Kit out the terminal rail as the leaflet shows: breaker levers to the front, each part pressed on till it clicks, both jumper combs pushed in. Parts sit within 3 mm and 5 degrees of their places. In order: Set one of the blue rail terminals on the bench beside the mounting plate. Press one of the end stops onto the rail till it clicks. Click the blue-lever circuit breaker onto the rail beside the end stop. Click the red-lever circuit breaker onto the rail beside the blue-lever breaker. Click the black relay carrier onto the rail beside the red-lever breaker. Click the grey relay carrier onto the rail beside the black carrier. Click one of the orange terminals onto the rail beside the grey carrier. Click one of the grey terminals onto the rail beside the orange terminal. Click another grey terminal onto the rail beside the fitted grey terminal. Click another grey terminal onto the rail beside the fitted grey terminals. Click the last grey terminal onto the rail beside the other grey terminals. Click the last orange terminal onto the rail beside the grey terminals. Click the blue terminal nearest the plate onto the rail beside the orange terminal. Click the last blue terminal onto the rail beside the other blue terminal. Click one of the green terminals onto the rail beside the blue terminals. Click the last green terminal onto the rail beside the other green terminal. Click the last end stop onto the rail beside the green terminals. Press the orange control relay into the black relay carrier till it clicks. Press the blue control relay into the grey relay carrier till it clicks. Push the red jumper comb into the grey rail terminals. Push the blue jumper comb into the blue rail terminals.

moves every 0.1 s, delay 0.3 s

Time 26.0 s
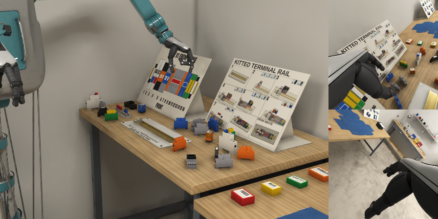C516 R405565516500600500571500430096t515488623i521606624m504606625e329558526 L518582688500591459400500500035t515488624i515419625m506456574e449483708

hold
hold
hold
hold
hold
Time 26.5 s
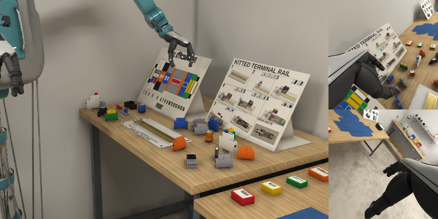C516 R405561516500600500571500430096t515488623i521606624m504606625e329555529 L518578688500591459400500500035t515488624i515419625m506456574e449480708

L500501497498499501500
L498504489493497503500
L495508477487494505500
L492512465479490507500
L490514454472486510500
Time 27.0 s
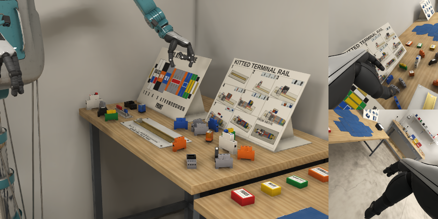C516 R405560516500600500571500430096t515488623i521606624m504606625e329555529 L518579684499588453400497497035t515488624i515419625m506456574e450481708

L488514446466483514500
L487511439459480518500
L487507435454476522500
L487504436450473526500
L487501440446471530500e496547495
